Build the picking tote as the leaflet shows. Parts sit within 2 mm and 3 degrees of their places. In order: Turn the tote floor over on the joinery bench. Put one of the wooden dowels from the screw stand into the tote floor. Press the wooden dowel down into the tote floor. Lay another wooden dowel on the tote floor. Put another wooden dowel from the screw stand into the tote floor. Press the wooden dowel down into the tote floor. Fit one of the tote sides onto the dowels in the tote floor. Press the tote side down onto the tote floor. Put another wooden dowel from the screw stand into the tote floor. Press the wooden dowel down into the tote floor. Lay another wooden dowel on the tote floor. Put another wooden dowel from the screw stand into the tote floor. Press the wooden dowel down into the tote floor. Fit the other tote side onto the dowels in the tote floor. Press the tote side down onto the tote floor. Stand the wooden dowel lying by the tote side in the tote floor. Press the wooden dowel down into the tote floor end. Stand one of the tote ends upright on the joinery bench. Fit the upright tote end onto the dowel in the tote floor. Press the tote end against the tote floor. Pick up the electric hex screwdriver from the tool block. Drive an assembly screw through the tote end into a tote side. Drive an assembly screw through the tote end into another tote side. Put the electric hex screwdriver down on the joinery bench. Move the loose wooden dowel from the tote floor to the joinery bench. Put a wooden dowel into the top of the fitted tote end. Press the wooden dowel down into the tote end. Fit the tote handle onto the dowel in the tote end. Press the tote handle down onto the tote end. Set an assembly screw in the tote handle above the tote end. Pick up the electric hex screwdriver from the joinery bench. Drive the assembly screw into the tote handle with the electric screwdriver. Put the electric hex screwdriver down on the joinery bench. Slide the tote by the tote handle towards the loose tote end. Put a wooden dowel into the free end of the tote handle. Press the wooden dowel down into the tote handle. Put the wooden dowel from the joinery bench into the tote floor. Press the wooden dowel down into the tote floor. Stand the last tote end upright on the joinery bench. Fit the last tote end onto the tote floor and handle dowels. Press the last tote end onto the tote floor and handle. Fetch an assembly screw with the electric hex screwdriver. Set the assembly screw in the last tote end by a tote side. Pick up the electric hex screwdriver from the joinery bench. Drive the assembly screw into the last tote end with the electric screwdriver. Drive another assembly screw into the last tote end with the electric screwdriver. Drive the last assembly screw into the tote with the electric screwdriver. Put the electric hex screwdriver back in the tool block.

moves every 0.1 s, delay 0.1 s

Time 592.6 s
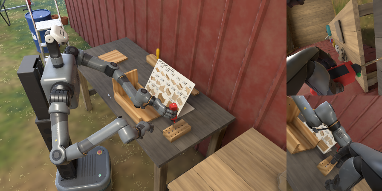C541 R500759463517595526554469578042t517518624i526576625m506576625r485576621e397747418 L545761506589542519476506597035t518481624i526429624m506430625r485429621e442736589

L499497501r498504499
Lr498504499
Lr498504499
Lr497504499
Lr497504499
L501500500502500500500r497504499
